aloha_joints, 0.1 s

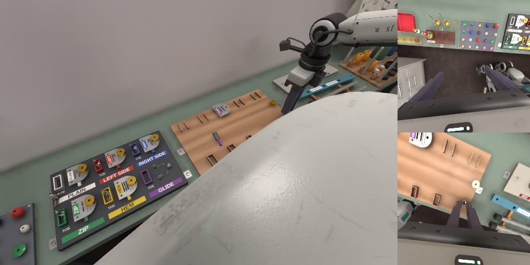R joints 53 107 -77 102 -84 67 -6, 268 -588 45, 0 0 -100, 0 -100 0, 19. L joints -1 120 14 105 122 -94 20, 357 421 304, 0 0 -100, 0 -100 0, 128. Torso joints 359. Base. Head -42 52. Camera 126 -50 511, 46 -41 -79, -67 -74 0
[-0.009, 2.089, 0.250, 1.834, 2.133, -1.639, 0.355, 1.00, 0.931, 1.868, -1.337, 1.775, -1.464, 1.163, -0.098, 0.14, 0.359, 0.000, 0.000, 0.000, -0.735, 0.909]

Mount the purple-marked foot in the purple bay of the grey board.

[-0.009, 2.089, 0.250, 1.834, 2.133, -1.639, 0.355, 1.00, 0.922, 1.858, -1.352, 1.768, -1.469, 1.141, -0.089, 0.14, 0.359, 0.000, 0.000, 0.000, -0.735, 0.909]
